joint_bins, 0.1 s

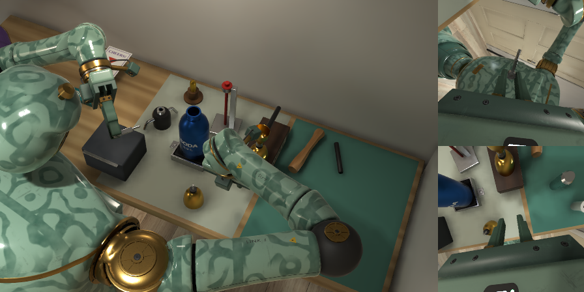R joints 105 55 -104 132 -137 87 48, 440 -195 121, 31 7 -95, 15 -99 -3, 26. L joints 66 39 -49 121 -81 90 19, 318 32 265, -52 -74 -42, -16 -40 90, 17. Torso joints 278. Base. Camera -156 -532 1188, 50 32 -81, 56 -83 2

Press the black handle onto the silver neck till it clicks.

128 136 129 114 139 116 103 60 128 128 128 128 128 128 128 0 128 128 128 128
